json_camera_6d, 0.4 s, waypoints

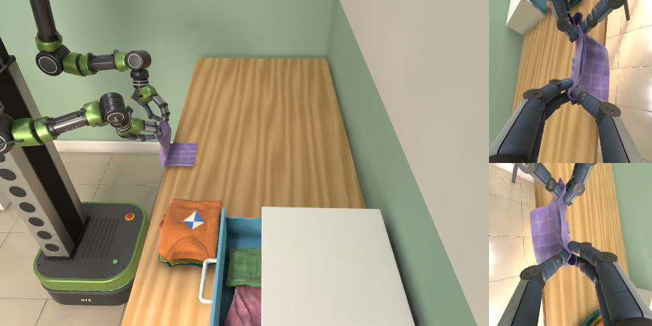R -319 -104 1372, 63 15 76, 72 -48 -50, 0, tips 0 -7 146, 12 5 148, -12 3 147. L -314 -172 1448, 60 80 5, -72 51 47, 0, tips 0 6 146, 12 -4 147, -12 -4 147. Base. Camera 1765, -1 -74 -67
{"right": {"position": [-0.319, -0.104, 1.372], "rotation": [-0.288, -0.864, 0.413, 0.718, -0.480, -0.504], "gripper": 0.000, "thumb": [0.000, -0.007, 0.146], "index": [0.012, 0.005, 0.148], "middle": [-0.012, 0.003, 0.147]}, "left": {"position": [-0.314, -0.172, 1.448], "rotation": [-0.347, 0.318, -0.882, -0.721, 0.511, 0.468], "gripper": 0.000, "thumb": [0.000, 0.006, 0.146], "index": [0.012, -0.004, 0.147], "middle": [-0.012, -0.004, 0.147]}, "base": [0.000, 0.000, 0.000]}

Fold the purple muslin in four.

{"right": {"position": [-0.368, -0.096, 1.381], "rotation": [-0.328, -0.836, 0.439, 0.629, -0.540, -0.559], "gripper": 0.000, "thumb": [0.000, 0.019, 0.131], "index": [0.012, -0.018, 0.136], "middle": [-0.012, -0.017, 0.136]}, "left": {"position": [-0.363, -0.164, 1.457], "rotation": [-0.388, 0.348, -0.853, -0.632, 0.574, 0.521], "gripper": 0.000, "thumb": [0.000, -0.019, 0.131], "index": [0.012, 0.016, 0.136], "middle": [-0.012, 0.015, 0.137]}, "base": [0.000, 0.000, 0.000]}
